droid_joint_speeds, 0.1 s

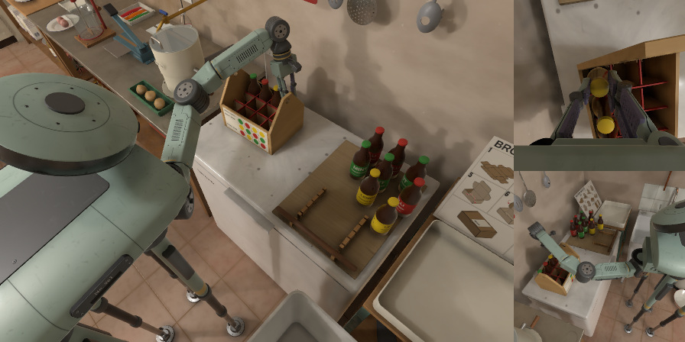R joints -34 105 75 63 68 105 71, 819 -40 176, -8 -25 -97, -96 29 0, 27. Torso joints 620. Base. Camera 42 -525 945, 44 40 -81, 58 -81 -8

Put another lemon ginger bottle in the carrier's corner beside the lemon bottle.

[-0.01, -0.02, 0.01, 0.04, 0.02, -0.02, -0.01, 0.68, 0.000, 0.000, 0.000, 0.00]
